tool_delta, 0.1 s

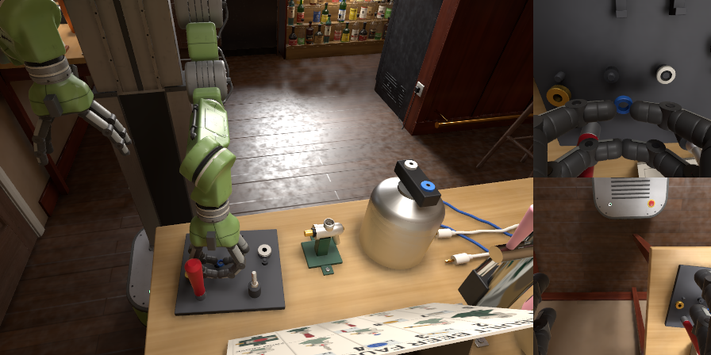R -353 390 515, 0 100 0, 98 0 20, 126, tips 18 -74 147, 18 74 147, -18 74 147, -18 -74 147. L -96 599 375, 0 98 -19, 100 0 -1, 10, tips 18 13 131, 18 -13 130, -18 -5 130, -18 6 130. Base. Camera 644, 0 67 74, 100 0 0

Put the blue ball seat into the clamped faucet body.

R500500500500500500500 L500500496500500500490t500496498i500506497m500505497r500495497 B500500500
